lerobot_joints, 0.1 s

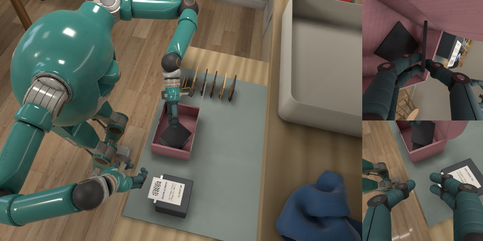R joints 1 77 44 117 120 -84 45, 374 -349 986, 23 64 -73, 94 -34 0, 24, tips 0 -21 145, 12 20 147, -12 20 147. L joints 102 48 -75 120 -121 46 37, 446 -109 913, 26 -68 -68, 25 -64 73, 1, tips 0 10 145, 12 -8 147, -12 -8 147. Torso joints 406. Base. Camera 538 -650 1828, -7 53 -85, 97 23 7
{"right_j1.pos": 0.9, "right_j2.pos": 77.2, "right_j3.pos": 44.1, "right_j4.pos": 116.8, "right_j5.pos": 120.2, "right_j6.pos": -84.3, "right_j7.pos": 44.6, "right_grip.pos": 19, "right_thumb_x.pos": 0.0, "right_thumb_y.pos": -21.2, "right_thumb_z.pos": 145.5, "right_index_x.pos": 11.5, "right_index_y.pos": 20.0, "right_index_z.pos": 146.7, "right_middle_x.pos": -11.5, "right_middle_y.pos": 20.0, "right_middle_z.pos": 146.7, "left_j1.pos": 101.6, "left_j2.pos": 47.9, "left_j3.pos": -74.6, "left_j4.pos": 120.5, "left_j5.pos": -120.5, "left_j6.pos": 46.4, "left_j7.pos": 36.7, "left_grip.pos": 1, "left_thumb_x.pos": 0.0, "left_thumb_y.pos": 10.5, "left_thumb_z.pos": 145.2, "left_index_x.pos": 11.5, "left_index_y.pos": -7.9, "left_index_z.pos": 146.7, "left_middle_x.pos": -11.5, "left_middle_y.pos": -8.0, "left_middle_z.pos": 146.9, "t1.pos": 406.5, "forward.pos": 0.0, "left.pos": 0.0, "turn_left.pos": 0.0}

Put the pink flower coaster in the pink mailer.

{"right_j1.pos": 1.0, "right_j2.pos": 77.3, "right_j3.pos": 44.5, "right_j4.pos": 116.8, "right_j5.pos": 120.4, "right_j6.pos": -84.5, "right_j7.pos": 44.7, "right_grip.pos": 19, "right_thumb_x.pos": 0.0, "right_thumb_y.pos": -21.6, "right_thumb_z.pos": 145.8, "right_index_x.pos": 11.5, "right_index_y.pos": 19.5, "right_index_z.pos": 147.0, "right_middle_x.pos": -11.5, "right_middle_y.pos": 19.5, "right_middle_z.pos": 147.0, "left_j1.pos": 100.9, "left_j2.pos": 46.9, "left_j3.pos": -76.8, "left_j4.pos": 119.7, "left_j5.pos": -123.1, "left_j6.pos": 45.4, "left_j7.pos": 37.7, "left_grip.pos": 0, "left_thumb_x.pos": 0.0, "left_thumb_y.pos": 1.8, "left_thumb_z.pos": 141.8, "left_index_x.pos": 11.5, "left_index_y.pos": -1.0, "left_index_z.pos": 143.9, "left_middle_x.pos": -11.5, "left_middle_y.pos": -0.2, "left_middle_z.pos": 143.8, "t1.pos": 404.9, "forward.pos": -0.1, "left.pos": -0.1, "turn_left.pos": 0.0}
